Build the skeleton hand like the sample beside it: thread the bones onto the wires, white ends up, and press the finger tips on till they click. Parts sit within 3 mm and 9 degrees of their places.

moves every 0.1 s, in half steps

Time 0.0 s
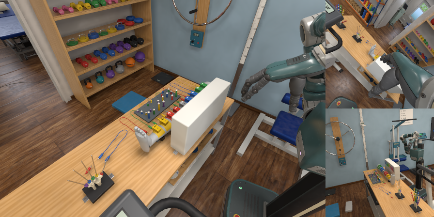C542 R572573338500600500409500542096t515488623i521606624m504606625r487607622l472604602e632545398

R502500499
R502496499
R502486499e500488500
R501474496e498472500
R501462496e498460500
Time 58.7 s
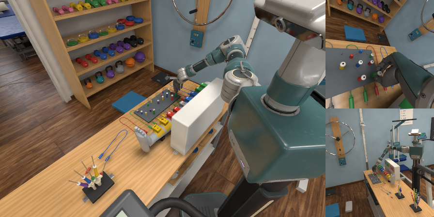C542 R526685500500600499484501599011t515534624i521560625m504560625r487557621l472558609e586583446

Rt500503500i500496500m500495500r500495500l501496500
Rt500499500i500496500m500501500
R500500498i500495500
Rt500502500i500499500m500499500
Rt500507498i500499499m500496499
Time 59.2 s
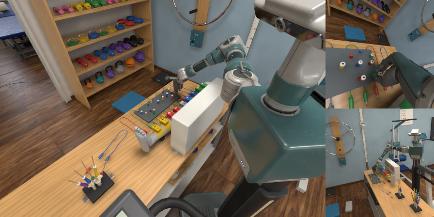C542 R526686500500600499484501599009t515533624i521554626m504559625r487551621l473553609e586583447

Rt501511497i499498498m500495499
Rt501512496i499496498m500495498
Rt500507498i500498499
Rt499505499m501495498
R499494498
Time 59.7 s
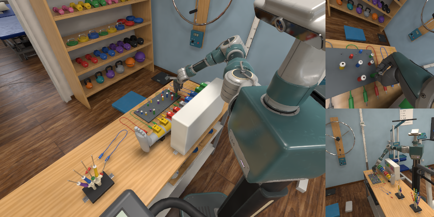C542 R526686500500600499484501599004t516537624i521554624m503558626r487551621l473553609e586583447

R500478498502500499500
R501456496t499507498
R498434489500498500500
R492420484
R477426466500494500500e530488489
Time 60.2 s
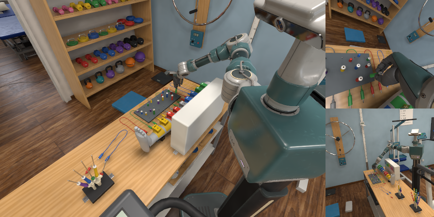C542 R525675499500600500483500599004t516537624i521553624m504558626r487551621l473553609e593579444

R460440445500488500500t499508497m500494497
R445456429500484500500t500509497i499498499
R439470419500482500500m501493497
R434478416500482500500i500497499m501493497l500499500
R434478416500482500500
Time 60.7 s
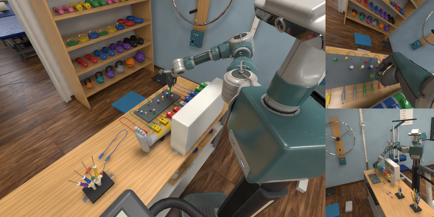C542 R511661481500600500470500595004t516537624i521554624m504558626r487551621l473553609e593578444

R436478415500482500500e469510511
R436476415500482500500
R434476414500482500500
R436478415500482500500
R436478415500482500500
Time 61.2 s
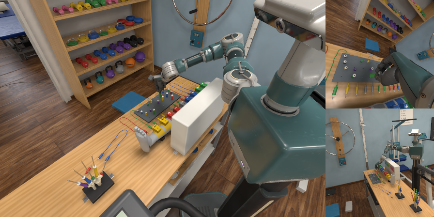C542 R494655458500600501454499589003t516537624i521553624m504558626r487551621l473552609e583580447

R436476417500482502500
R436476415500482502500
R436476415500482500500
R436476415500480500500
R438476415500480500500
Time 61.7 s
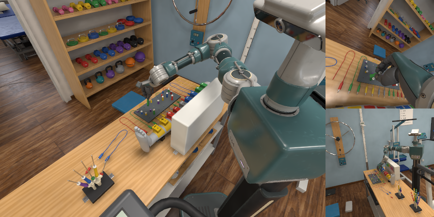C542 R476649436499600501440499580003t516537624i521553624m504558626r487551621l473552609e565581450

R438476415500482500500t498508498i499498500m501492497
R438476415500482500500
R439476413500482502500
R443476412500482502500t497505498i500502500e419496485
R445474413500482500500m500492496e416492480
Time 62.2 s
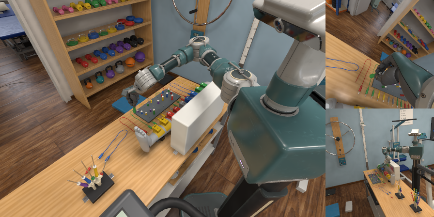C542 R460643414499600501427499568003t516537624i521552624m504558626r487551621l473552609e543583447

R445474411500482500500e415492475
R448474409500482500500t498504498i500500501m500494497
R452474408500482502500t498503499m500495498
R457474405500480502500
R458474403500480502500
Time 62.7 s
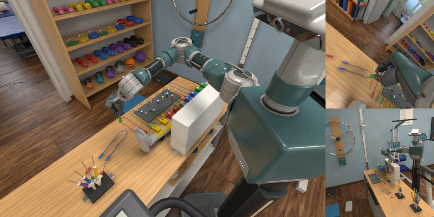C542 R446637390499600501416499555005t515535624i521553625m504557626r487551621l473552609e521581438

R459472404500482500500e429488452
R462472402500482500500e429484446
R464472401500482502500e437486448
R466474401500482502500
R468474402500482500500
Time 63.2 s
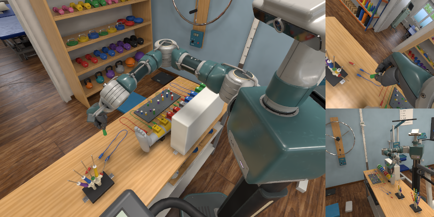C542 R435630364498600500408498540005t515535624i521553625m504557626r487551621l473552609e503578424

R468472402500482500500
R466472401500482502500e449484432
R468474402500482502500
R474476413500484502500
R478482429500486500500
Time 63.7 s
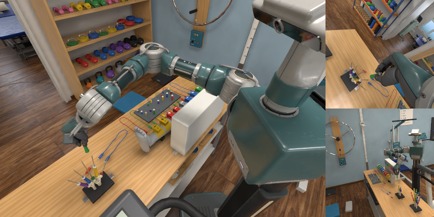C542 R426624341498600500403498526005t515535624i521553625m504557626r487551621l473552609e490575406

R485498453500490502500
R492512473
R498512489
R501504494500500500500
hold
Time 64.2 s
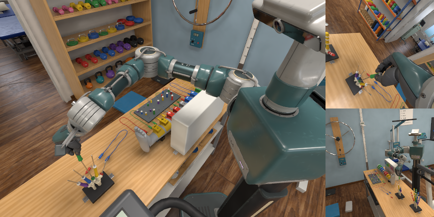C542 R423625332498600500402498520005t515535624i521553625m504557626r487551621l473552609e487576401

hold
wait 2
R504498499
R506498499
hold
hold
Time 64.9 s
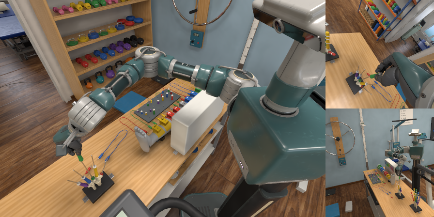C542 R424625332498600500402498520005t515535624i521553625m504557626r487551621l473552609e487576401

hold
R499500498502500499500
R495502497505500495500
R493506494508500494500
R495508495505500495500
R501508496
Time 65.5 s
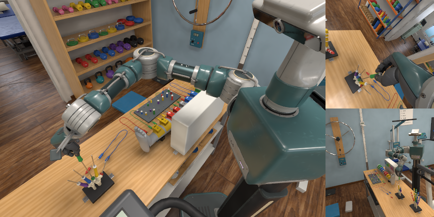C542 R422626332502600504402501520005t515535624i521553625m504557626r487551621l473552609e486576398

R502508499
R504510499
R502512499
R502508499
hold
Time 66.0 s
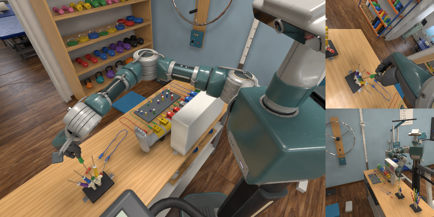C542 R422629332502600504402501520005t515535624i521553625m504557626r487551621l473552609e485577398

hold
R502522499e499504498
R502546499
R503570497
R501584496t499503499m500497499
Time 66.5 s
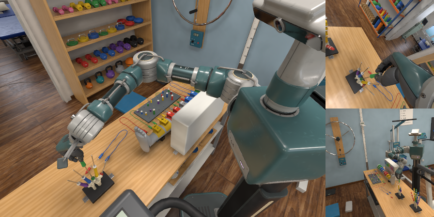C542 R422635332502600504402501520005t515535624i521553625m504557626r487551621l473552609e485580398

R502592499t500501500m500499500
R502588499t500499500i500501500m500501500r500501500e501542496
R502574499t500499500i500502500m500501500r500502500l500502500e500536492
R502556499t499500500i500501500m500500499r500501500l500501500e500528492
R504530499t499500500i500501500m500500499l500501500e501518496
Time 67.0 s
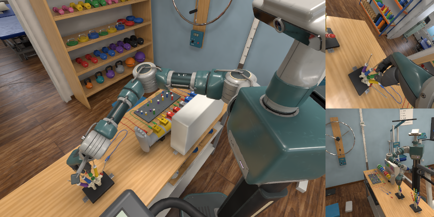C542 R422659332502600504402501520008t516534625i521554625m503559626r487553621l473554609e485591396

R504510499t500496500i500504500m500503500r500503500l500504500e500504500
Rt500494499i500508500m500505500r500509500l500507500
Rt500496500r500510500l500510500
Rt500499500r500508500l500508500
Rm501500500l500505500
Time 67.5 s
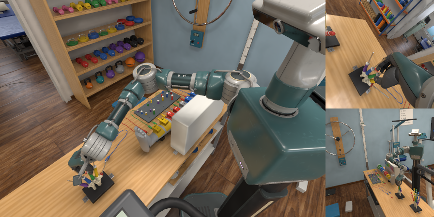C542 R422660332502600504402501520019t515529624i521562625m503563625r487562621l473563609e485591396

Rt500502500
Rt500501500
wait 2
R500478498i500501500l500501500
R500452498t500498500i500502500m500502500r500502500l500502500
R502424499
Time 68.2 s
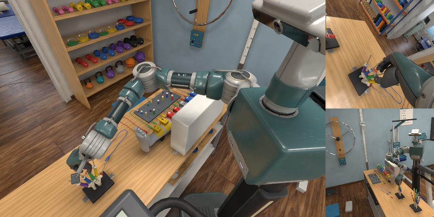C542 R422655332502600504402501520018t515530624i521563625m504563625r487564621l473566609e485589396

R504410499i500502500l500502500
R505414503500502500500e502458509
R507436512500504500500e503466513
R515466530500508500500e512482526
R522492553500514500500e519498540
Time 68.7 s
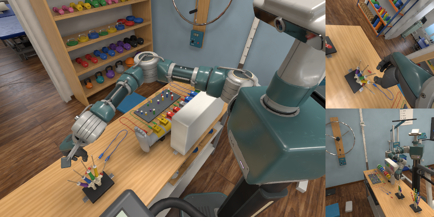C542 R424637335502600504403501523021t515529624i521565625m504565625r487565621l472568609e486580400

R531508575500522500500e528504554
R538514591500526500500e536506562
R540518598500528502500e544508566
R540518598500528502500e546506565
R540518598500528500500
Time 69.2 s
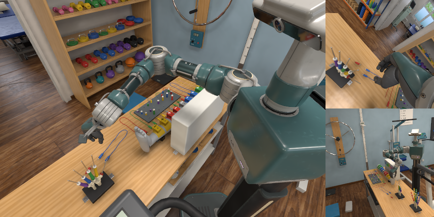C542 R433641359501600502411500545021t515529624i521565625m504565625r487565621l472568609e497582417

R540518598500528500500
R541518596500528500500
R543520595502528500500
R543522595502528500500e557502547
R545524593500528500500
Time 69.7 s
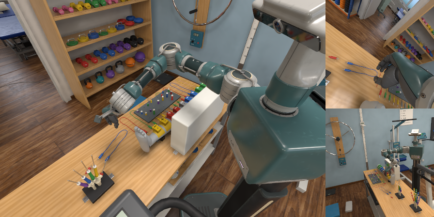C542 R442646383501600502424500565021t515529624i521565625m504565625r487565621l472568609e512584432

R548524592500528500500
R550528592500528500500
R550530590500528500500
R553532589500530500500
R555534585500528502500
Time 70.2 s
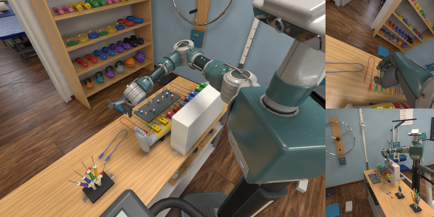C542 R456655410502600501446500584021t515529624i521565625m504565625r487565621l472568609e529586442

R556536583500528502500
R558538582500528500500
R558538582500528500500
R558538582502528500500
R558538582502528500500
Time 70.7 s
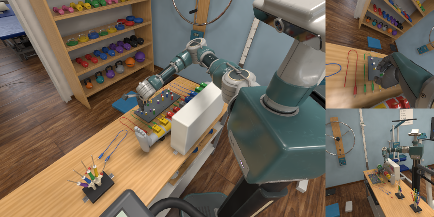C542 R471665433501600500469500595021t515529624i521565625m504565625r487565621l472568609e545586447

R559538580500528500500
R556540575500526502500
R549548563500522502500
R537554550500518500500
R522552530500512500500
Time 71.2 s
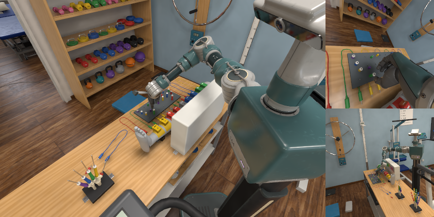C542 R484677452500600500491500600021t515529624i521565625m504565625r487565621l472568609e553585449

R510544511
R504526501
hold
hold
hold
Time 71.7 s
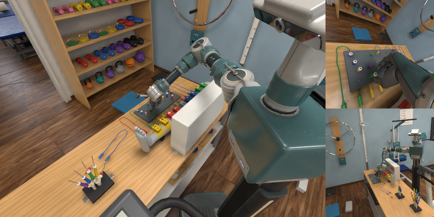C542 R485684454500600500493500600021t515529624i521565625m504565625r487565621l472568609e550586448

R501510496i500499500l500499500
R503522497t500503500i500498500m500497500r500497500l500498500
R502528499t500504500i500496500m500496500r500496500l500496500
R502526499t500504499i500499500m500499499r500495500l500495500e478506497
R502518499t500501500i500499500m500498500r500498500l500499500
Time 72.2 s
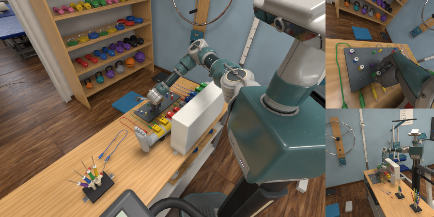C542 R485690454500600499493501600015t515533624i521562625m504562625r487561621l472563609e547588448

R500508498t500504500i500496500m500495500r500495500l500495500
Rt500503500m500496500r500495500l500495500
Rt500504500i500496500m500495500r500495500
Rt499500500i500496500m500495500r500495500l500495500
Ri500499500m499500500
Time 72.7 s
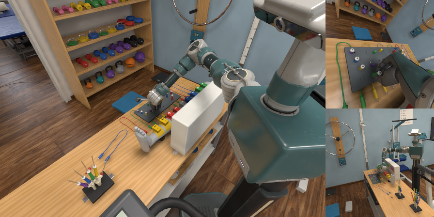C542 R485691454500600499493501600009t515534625i521558625m504557626r487555622l472558609e546588448

R503494497t500505498i500499499m500500499
R503476497t501511497i500498499m500500499
R499454496t502512496i500496498m500497498
R492438484500496500500t501506499i500497499m500497499
R481432467500490500500i500495499m500496499
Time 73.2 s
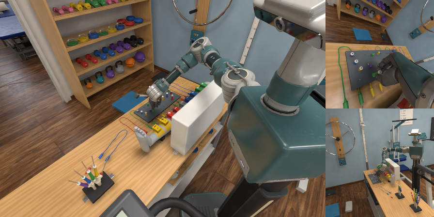C542 R484682452500600500492500600006t515538623i521559625m504558625r487553622l472555609e550585448

R466438446502482500500
R455448430502476500500t501506498
R446452419500472500500t501508497i499495498
R444450417500472500500t501506498i499496499m500498499
R445450415500472500500
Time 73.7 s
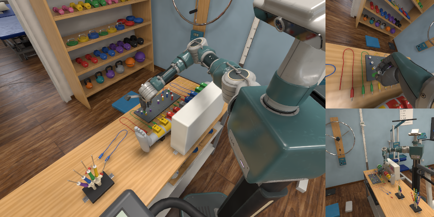C542 R470667432500600500468500595006t515537624i521558626m504557626r487553622l472555609e545586447

R446450415500472500500
R447450413500472500500i500496498e448498485
R445450413500472502500e445492482
R447452411500472502500
R450454410500472500500
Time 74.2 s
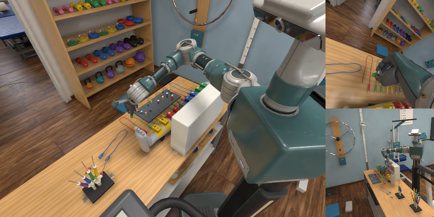C542 R456654409499600500445499583006t515537624i521558625m503557625r487553622l472555609e531585443

R452456408500472500500
R454458409500472500500
R455458405500470502500e441490465
R458460403500470502500e440486461
R460462402501472502500e439486456
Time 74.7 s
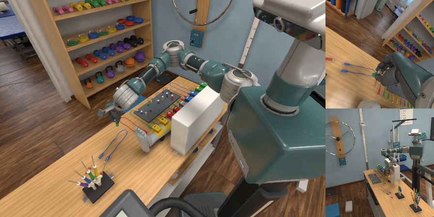C542 R443643385499600501425499566006t515537624i521558625m503557625r487553622l472555609e514583434

R460464402501472502500
R463466398500472500500
R465468399500472500500
R465468397500472502500e448488444
R465466397500472502500e451482441
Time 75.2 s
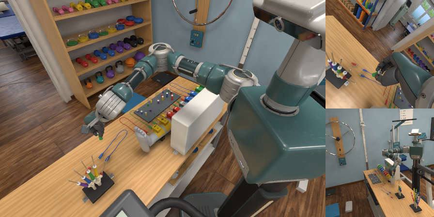C542 R433635358498600501410498544006t515537624i521558625m503557625r487553622l472555609e499580420

R467468397500472502500e455482440
R469470400500472500500
R470470410500474500500
R476476422500478502500
R484494447500486502500
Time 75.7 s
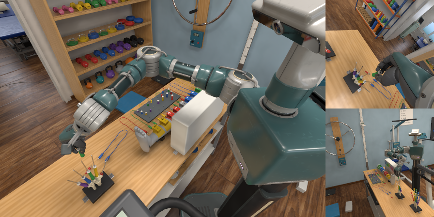C542 R424628334498600501403498522006t515537624i521558625m503557625r487553622l472555609e488577404

R493510471500492502500
R498512489
hold
R503500497t500505499m501497498
hold
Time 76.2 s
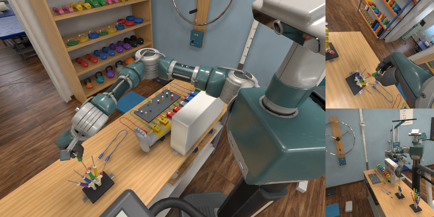C542 R423630332497600500402497520006t515536624i521558625m504557625r487553622l472555609e487578401

hold
hold
R502502499
R500504500502500499500t501507498m500498499
R500508500
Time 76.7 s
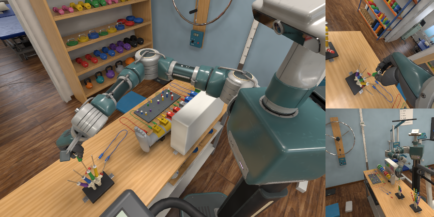C542 R423630332498600501402498520006t515536624i521558625m504557625r487553622l472555609e487578401

R502510499i499496499
R505510497
R502510499t501507498i499495499m500497499
R502510499
Rt501508497i500495498
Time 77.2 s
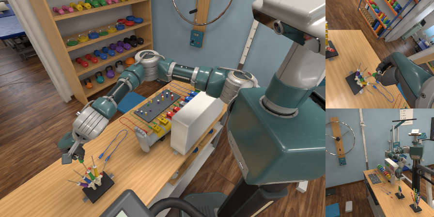C542 R423633333498600501402498520006t515536624i520558625m504557625r487553622l472555609e487579401

hold
hold
hold
R502518499t501506499i500496499
R500538498t501504499i500497499m500498499e499512498
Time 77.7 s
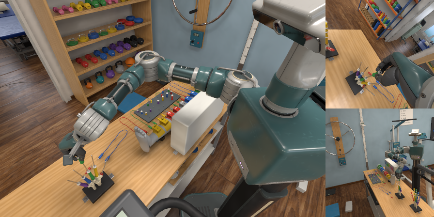C542 R423636333498600501402498520006t515537624i521558625m504557625r487553622l472555609e487580401

R502562499t500501500i500499500m500499500
R503570497t500500499i500501500m500501500r500501500l500501500
R503568497t500499500m500502500r500502500l500502500
R502548499t500501500i500499500m500499500r500499500l500499500
R502526499t500501500i499500500m500500499r500501500l500501500
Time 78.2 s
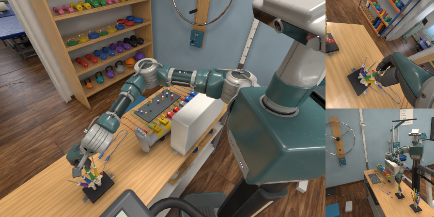C542 R423652333498600502402498520008t515535624i521559625m504558625r487553622l472556609e486588399

Rt500497500i500504500m500503500r500503500l500503500
Rm500504499r500504500l500504500
Rm500504500
Rt500498500i500501500r500506500l500506500
R502498499r500506500l500506500
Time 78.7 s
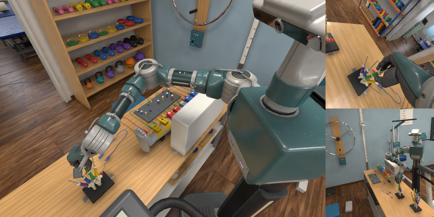C542 R423652332498600501402498520015t515532624i521563625m504562625r487560622l472562609e486588399

Rt500499500
hold
Rl501501500
hold
R502496499t500498500i500501500m500501500r500501500
R502478499l500501500
R502456499t500498500i500502500m500502500r500502500l500502500e500478502
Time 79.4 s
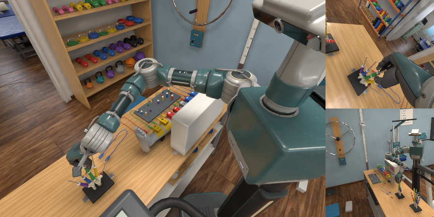C542 R423651332498600501402498520018t515530624i521563625m504563625r487564622l473566609e486588400

R504438499e501464506
R505434503500502500500t500499500m500502500r500502500
R510450519500508500500t500499500i500501500
R516472537500516500500
R525496558500524500500
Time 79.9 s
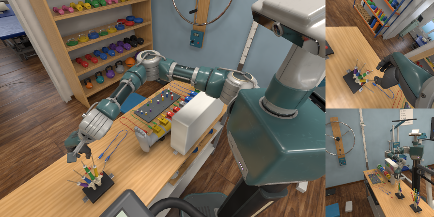C542 R425637338498600501404498528022t515529624i521565625m503565625r487566622l473567609e488581403

R529508575500530500500
R533516584500534500500e529502548
R535516587500536500500
R537516587500536500500
R536518589500536500500
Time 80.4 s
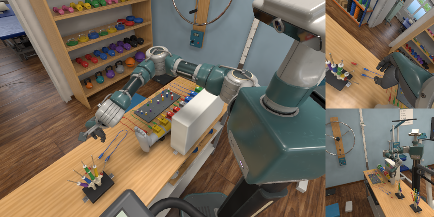C542 R434642362498600501418498557022t515529624i521565625m503565625r487566622l473567609e496582416

R536516591500536500500
R536516589500536500500e539502542
R537516587500536498500
R537516587500536498500
R537518587500536500500
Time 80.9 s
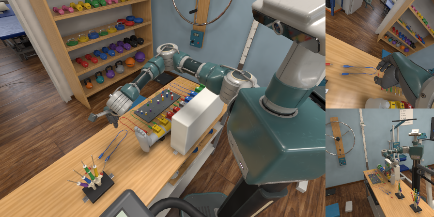C542 R443646386499600501441498581022t515529624i521565625m503565625r487566622l473567609e507584428

R539520586500536500500
R541522586500536500500
R541522584500536500500e548502532
R541524584502536500500e543498527
R541524584502536500500
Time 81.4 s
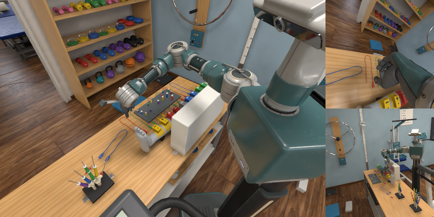C542 R454653409499600501471498596022t515529624i521565625m503565625r487566622l473567609e520585437

R544526583500536500500
R546526581498536500500
R546526581500536500500
R544526581500536500500
R545528579500536500500
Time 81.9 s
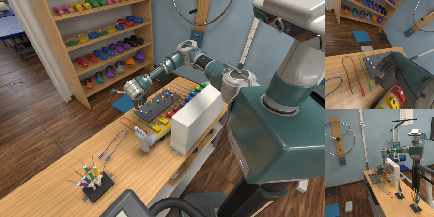C542 R465660432499600501505499600022t515529624i521565625m503565625r487566622l473567609e532587443

R546528581500536500500
R546528581500536498500
R546528581500536500500
R547528579500536500500
R547528579500536500500
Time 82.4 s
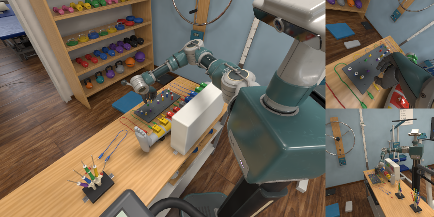C542 R477668454500600500537500593022t515529624i521565625m503565625r487566622l473567609e541587446

R546526581500536500500
R546528581500536500500
R547528579500536500500
R546528575500534500500
R540538565500530500500e486504497
